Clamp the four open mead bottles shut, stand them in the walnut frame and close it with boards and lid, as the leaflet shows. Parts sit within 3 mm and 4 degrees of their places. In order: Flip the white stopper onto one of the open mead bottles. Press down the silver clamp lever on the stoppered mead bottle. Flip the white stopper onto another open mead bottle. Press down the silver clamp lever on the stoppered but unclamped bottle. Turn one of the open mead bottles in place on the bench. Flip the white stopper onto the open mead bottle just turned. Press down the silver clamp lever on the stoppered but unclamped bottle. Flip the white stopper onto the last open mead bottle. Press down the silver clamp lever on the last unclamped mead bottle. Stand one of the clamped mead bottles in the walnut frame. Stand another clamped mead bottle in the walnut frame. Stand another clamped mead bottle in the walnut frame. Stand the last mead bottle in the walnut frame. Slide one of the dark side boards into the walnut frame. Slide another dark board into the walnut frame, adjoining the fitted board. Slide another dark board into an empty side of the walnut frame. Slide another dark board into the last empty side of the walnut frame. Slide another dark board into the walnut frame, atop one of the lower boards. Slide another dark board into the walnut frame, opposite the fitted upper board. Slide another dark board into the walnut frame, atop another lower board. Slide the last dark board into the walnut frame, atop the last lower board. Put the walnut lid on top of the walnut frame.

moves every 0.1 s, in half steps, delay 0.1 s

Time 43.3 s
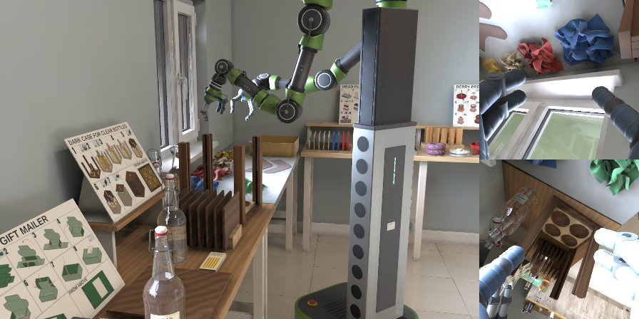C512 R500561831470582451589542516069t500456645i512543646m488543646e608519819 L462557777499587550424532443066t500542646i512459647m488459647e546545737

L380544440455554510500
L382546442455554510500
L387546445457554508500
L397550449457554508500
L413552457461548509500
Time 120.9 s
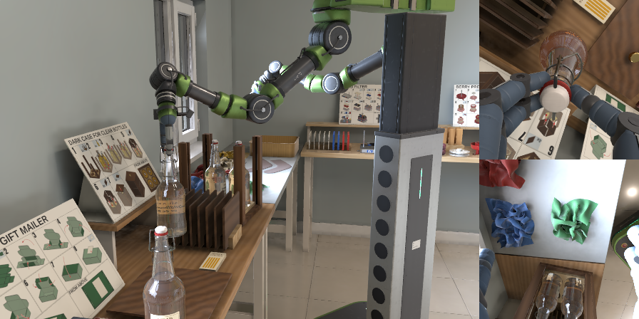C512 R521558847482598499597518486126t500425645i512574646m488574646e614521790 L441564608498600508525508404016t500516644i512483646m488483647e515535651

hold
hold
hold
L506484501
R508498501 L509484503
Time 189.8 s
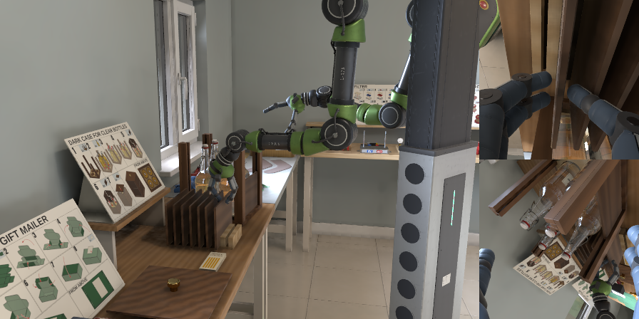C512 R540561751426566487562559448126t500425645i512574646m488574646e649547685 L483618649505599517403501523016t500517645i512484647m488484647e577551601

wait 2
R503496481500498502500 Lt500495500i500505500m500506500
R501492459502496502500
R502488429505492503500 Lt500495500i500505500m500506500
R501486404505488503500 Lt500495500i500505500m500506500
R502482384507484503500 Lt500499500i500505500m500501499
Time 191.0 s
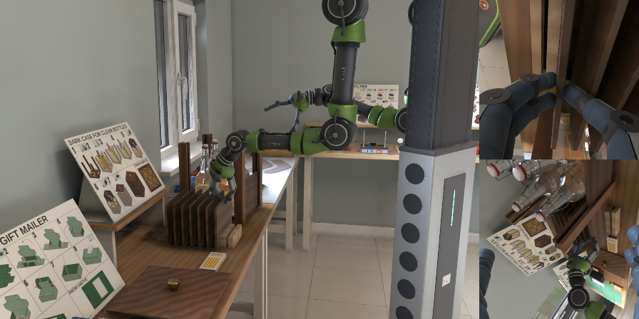C512 R539556717426564480566564462126t500425645i512574646m488574646e660550671 L483618649505599517403501523003t500510645i512491647m488491647e577551601

R502478362507480507500 L498450500m500525487
R504480361507478507500 L500428498t500472483i500523488
R504478361507478507500 L504404489499498496500
R504478361505478507500 L506388477499494492500
R503480369505480507500 L503376461498488490500
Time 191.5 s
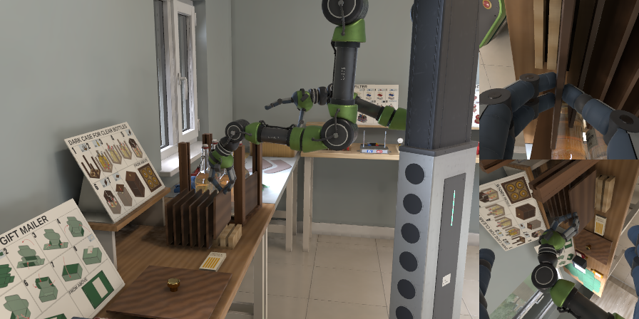C512 R539551682427563472568570478126t500425645i512574646m488574646e671550665 L483604648506598516403502523002t500509644i512491646m488491647e577551601

R502482384505482507500 L499370447498482490500
R502486408505486505500 L489370439499476492500
R502488431503488504500 L478372433499470494500
R503492461 L463378431500464498500
R503496483 L453382431498458502500
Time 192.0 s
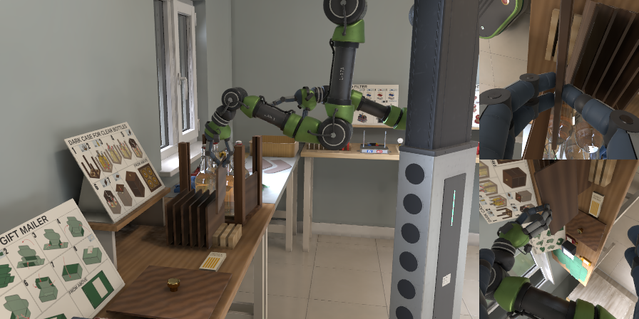C512 R539548661428561467567573489126t500425645i512574646m488574646e674550666 L481576636508598517400507506002t500509644i512491646m488491647e570550602

R503498495 L445386431497454507500
L439388430497452507500
L434390428497450507500
L430392429497450505500
L430394429497448505500
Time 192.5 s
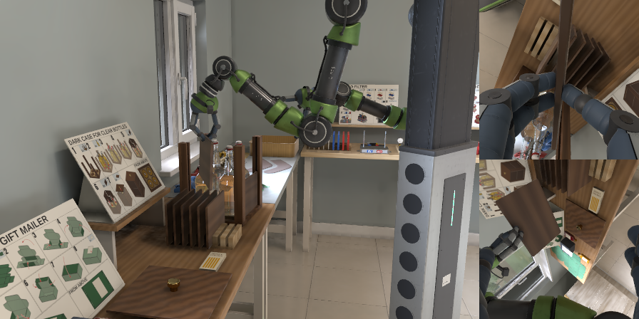C512 R539548660428561466567573489126t500425645i512574646m488574646e674550666 L469554622499598518403503475002t500509644i512491646m488491647e556548604

L431396431496450503500
L436402436498452502500
L441410443498456502500i500524487
L453428454498464502500
L467446465498474502500
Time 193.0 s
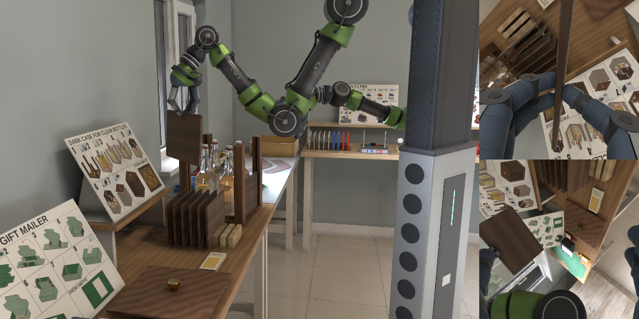C512 R539548659428561466567573489126t500425645i512574646m488574646e674550666 L452531606490599514421501438002t500509644i512491646m488491647e529537604

L484468480
hold
L502494500498498500500
L504496499
hold
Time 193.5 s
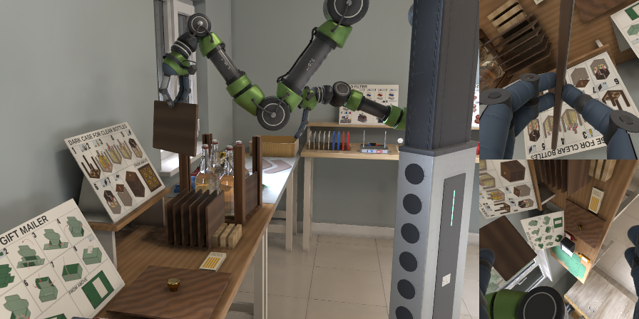C512 R539548659428561466567573489126t500425645i512574646m488574646e674550666 L448526603488599513427500432002t500509644i512491646m488491647e526535604

L504496499
hold
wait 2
R506500501
Lt500473484i500524486
hold
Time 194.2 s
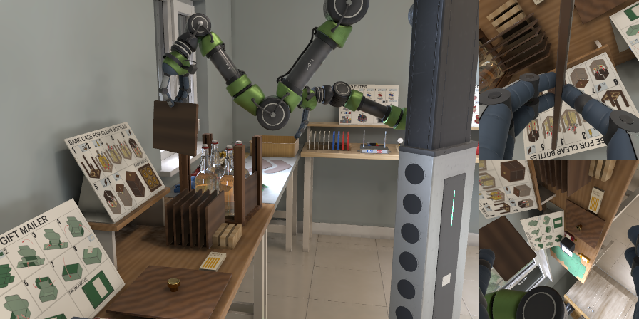C512 R540548660428561466567573489126t500425645i512574646m488574646e674550666 L448526603488599512427500431002t500509644i512491646m488491647e526535604

R504498499
hold
B501499501
B504495502
B509489503
B514482504
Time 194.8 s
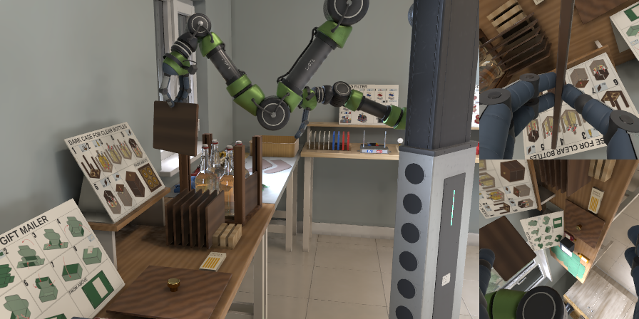C512 R540548661429561465567573490126t500425645i512574646m488574646e675550669 L449526604488599512428500431002t500509644i512491646m488491647e526535606

L508494509 B519476505
B524471506
L505496507500500500500 B529466508
B532462509
B535458510
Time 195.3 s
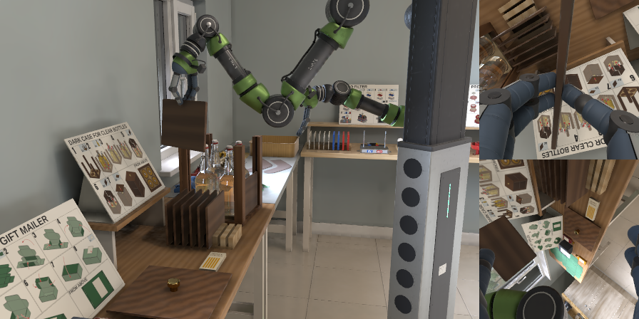C512 R544548678429561464568573491126t500425645i512574646m488574646e677550685 L454526619488599512429500430002t500509644i512491646m488491647e530535620

B538454511
B541451512
B543448512
B545446512
L504496501 B546445512
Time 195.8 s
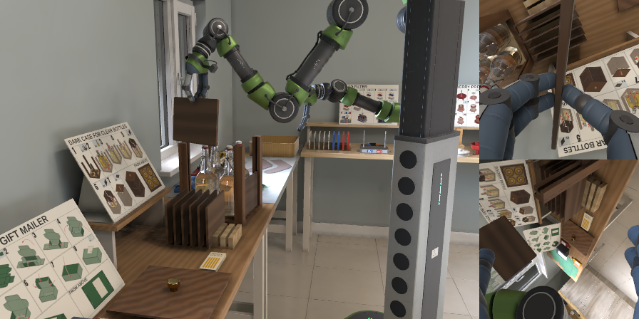C512 R548548706431561461568573494126t500425645i512574646m488574646e681550718 L461526644488599512432500427002t500509644i512491646m488491647e537535647

B547445513
B546445513
B546446513
B544447512
B542449512
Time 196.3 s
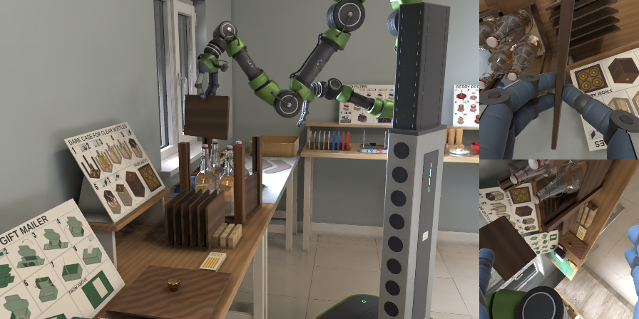C512 R552548740433561457568573497126t500425645i512574646m488574646e685550758 L468526673487599511436500423002t500509644i512491646m488491647e544535680

B540452511
B538455510
B534459509
B530464509
B526469508
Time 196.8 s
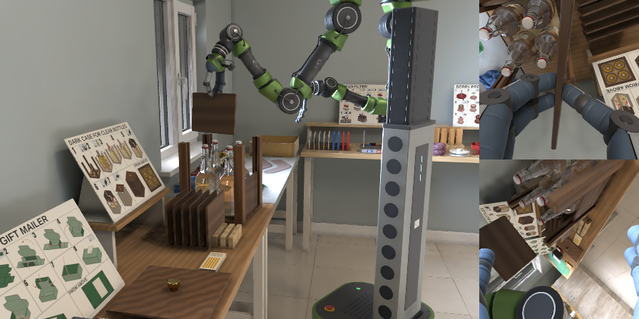C512 R554548771435561454568573500126t500425645i512574646m488574646e686550798 L473526700487599510439500421002t500509644i512491646m488491647e549535713

B522473506
B518479505
B513485504
B507491502
B503496501
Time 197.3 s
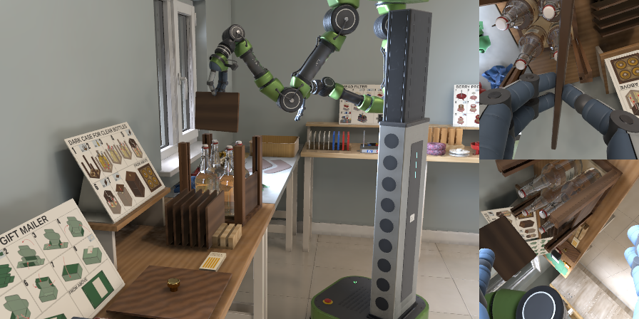C512 R555548782436561453568573501126t500425645i512574646m488574646e686550811 L475526711487599510440500420002t500509644i512491646m488491647e551535724

Lt500474485i500525485m500526486
hold
hold
hold
hold
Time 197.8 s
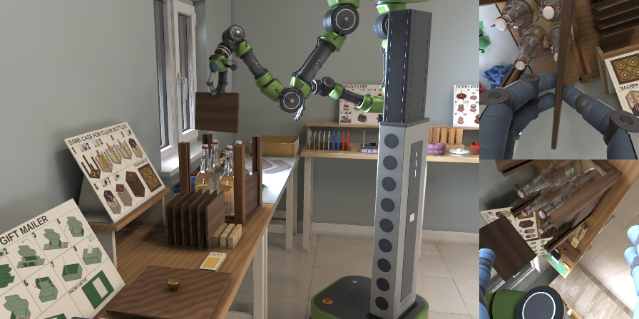C512 R555548781436561454568573502126t500425645i512574646m488574646e686550812 L475526709487599510440500420002t500510645i512491646m488491647e551535725

hold
hold
hold
R501498496 L503498495500498500500
R494498489504498501500 L496506487500490500500
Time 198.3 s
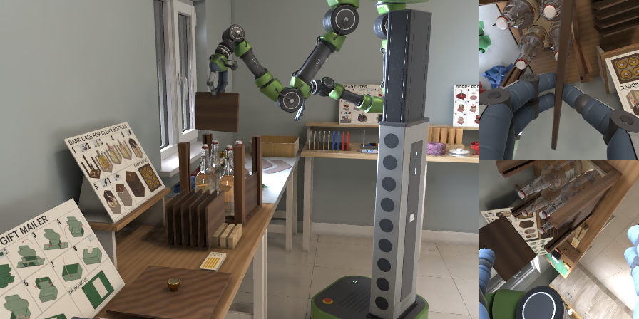C512 R555548782436561454568573501126t500425645i512574646m488574646e686550812 L475526710487599510440500420002t500510645i512491646m488491647e551535725

R482498479507498505500 L487516474500480500500
R467496463514496508500 L476530458504466499500
R454494447518494509500 L468540447508458497500
R439494432524492512500 L473542450509462496500
R431492421527490514500 L483536464509474496500
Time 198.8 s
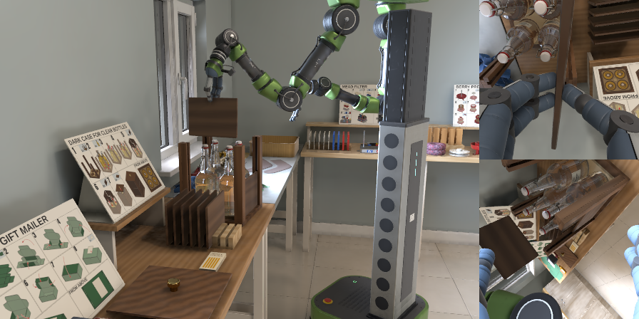C512 R548547775434562457565575510126t500425645i512574646m488574646e680551812 L470532702486598510459504409002t500510645i512491646m488491647e549534723

R433492422527492514500 L495522481506486499500
R443492431524492512500
R456494449520494509500
R469494463514496508500
R484496478
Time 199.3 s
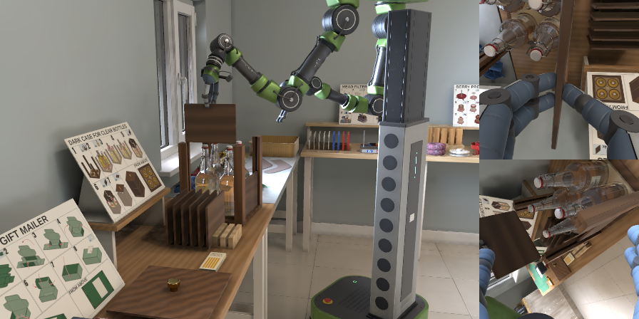C512 R533546759431564465557577529126t500425645i512574646m488574646e662549807 L468536699486598513467507406002t500510645i512491646m488491647e549533721

hold
hold
R504498499500500500500
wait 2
R504498501
hold
R505498503 L504496501
R505498503
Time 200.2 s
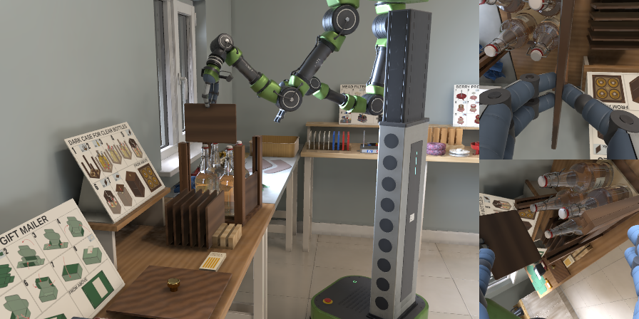C512 R532546758431563466556577530126t500425645i512574646m488574646e660549806 L468536699486598513467507406002t500510645i512491646m488491647e549533721

hold
hold
hold
R486496492504500501500 L502496502
R468492481509500503500
R442486470513498504500
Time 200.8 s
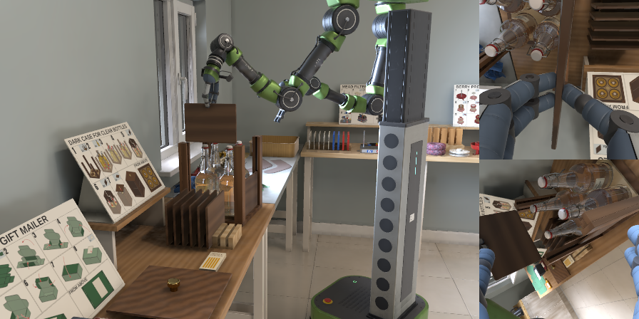C512 R531546758430564467556577531126t500425645i512574646m488574646e658548805 L468536699486598513467507406002t500510645i512491646m488491647e549533721

R426482462515498503500
R428482462513498504500 L504498499
R444486469511500504500
R470490481507500503500
R491492494
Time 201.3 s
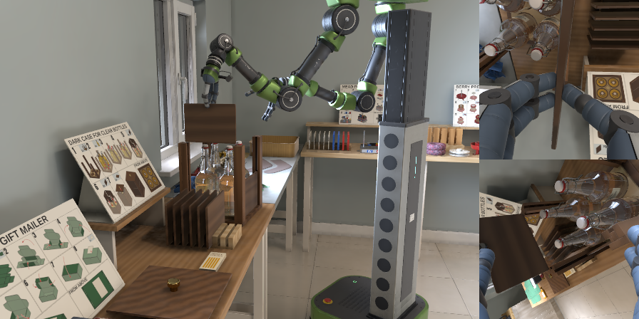C512 R516543750429565472554575538126t500425645i512574646m488574646e644543800 L468536699486598513467507406002t500510645i512491646m488491647e549533721

hold
hold
hold
hold
hold
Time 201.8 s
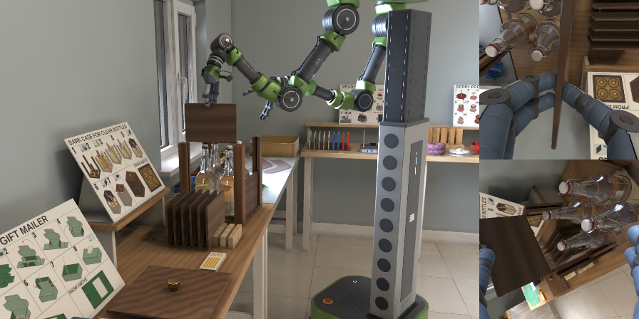C512 R515543750429565473553575539126t500425645i512574646m488574646e643543799 L468536699486598513467507406002t500510645i512491646m488491647e549533721

R502498498
hold
hold
hold
L504498501
L505498503
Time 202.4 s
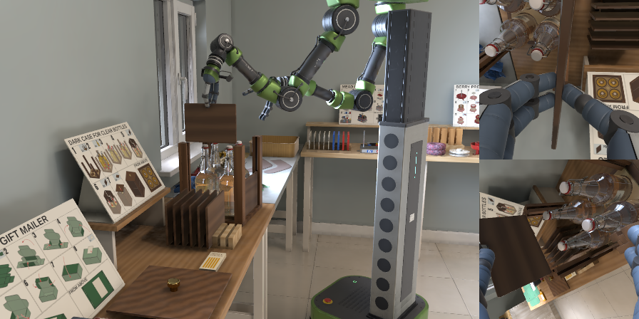C512 R515543750429565473553575539126t500425645i512574646m488574646e643543799 L468536699486598513467507406002t500510645i512491646m488491647e549533721

L505500503500502500500
L505498503
L505500503
L505500505
L505502503
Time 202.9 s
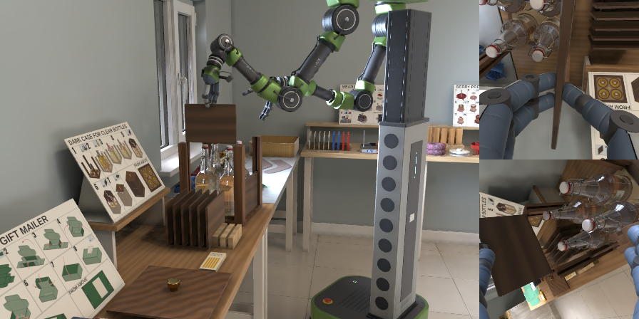C512 R515543750429565473553575539126t500425645i512574646m488574646e643543799 L468537700486598513466507406002t500510645i512491646m488491647e549534721

L504502501
L504506499
L504508499t500475486i500526485
L504510501
L504510501
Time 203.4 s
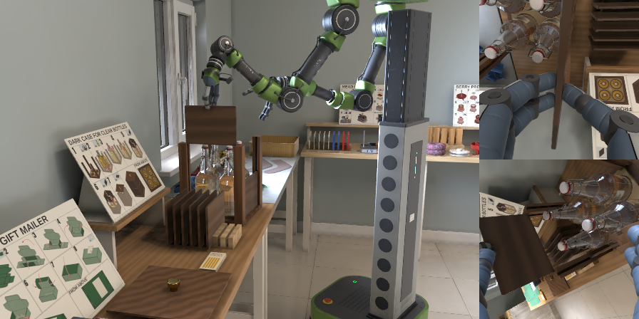C512 R515543750429565473553575539126t500425645i512574646m488574646e643543799 L468539700486598513466507406002t500510645i512491646m488491647e551534721

L504506501
hold
hold
hold
L504514499
L504532497
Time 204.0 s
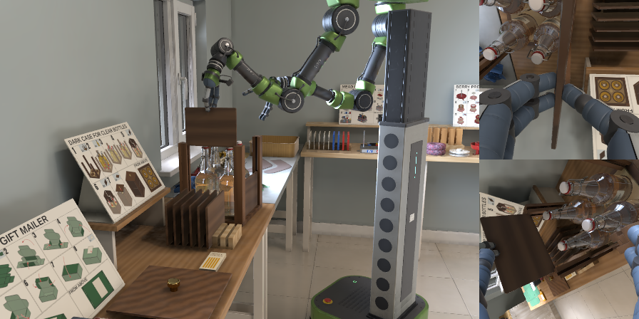C512 R515543750429565473553575539126t500425645i512574646m488574646e643543799 L468541700486598513466507406002t500510645i512491646m488491647e551535722

L506550497
L506558497
L504564497
L504572497
L504586499
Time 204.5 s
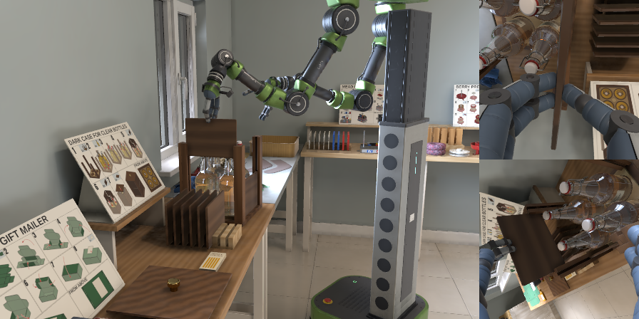C512 R515543750429565473553575539126t500425645i512574646m488574646e643543799 L468554700486598513466508406002t500510645i512491646m488491647e557539722

L504602499
L504612499
L504618499
L504620499
L504620501
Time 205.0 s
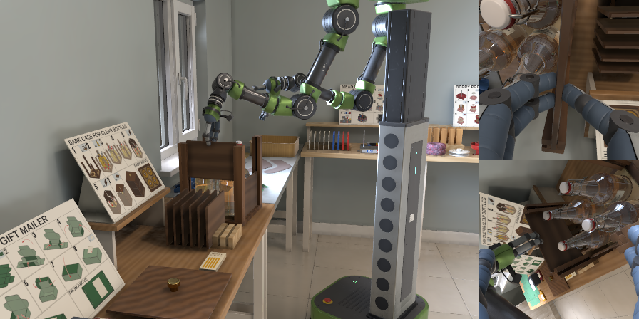C512 R515543750429565473553575539126t500425645i512574646m488574646e643543799 L468579699487598513466508406002t500510645i512491646m488491647e565542724

L504620501
L504618501
L504612499
L504602499
L504580499
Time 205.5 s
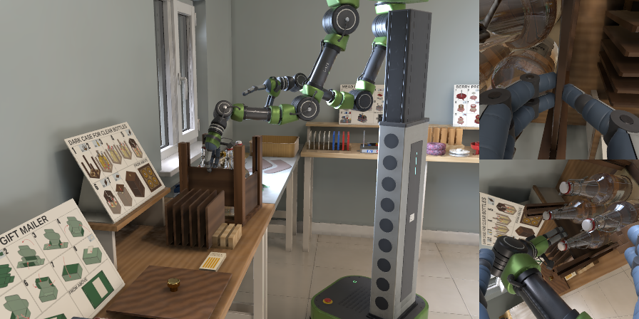C512 R515543750429565473553575539126t500425645i512574646m488574646e643543799 L468606699487598513466508406002t500510645i512491646m488491647e567543724

L504560499
L504540501
L504528501
hold
L502504500
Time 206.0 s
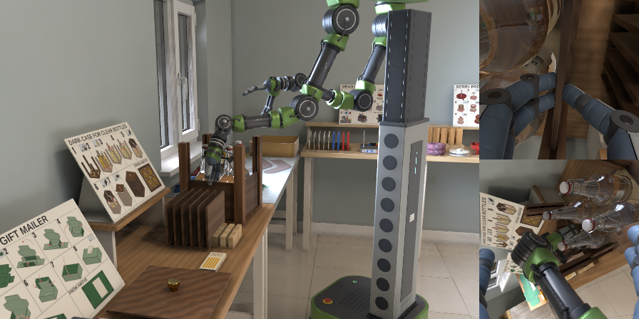C512 R515543750429565473553575539126t500425645i512574646m488574646e643543799 L468616700486598513466507406002t500510645i512491646m488491647e566543724

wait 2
R502500500
Lt500481491i500520489m500520490
Lt500493497i500507497m500507497
Lt500501500i500499500m500499500
Lt500502500i500498500m500498500
Lt500503500i500497500m500497500
